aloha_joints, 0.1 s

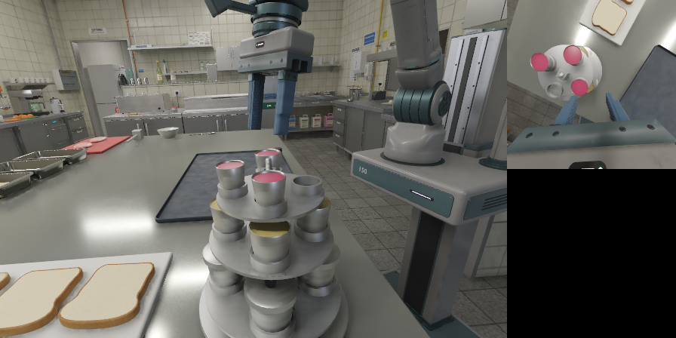R joints -15 24 4 88 -2 60 3, 591 173 1110, 14 4 -99, 29 -96 0, 53. Torso joints 546. Camera 728 522 1170, -29 -90 -33, -95 32 -5
[-0.269, 0.416, 0.064, 1.543, -0.035, 1.041, 0.044, 0.48, 0.546]

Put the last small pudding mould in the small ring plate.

[-0.198, 0.355, 0.046, 1.653, -0.014, 1.011, -0.015, 0.48, 0.546]
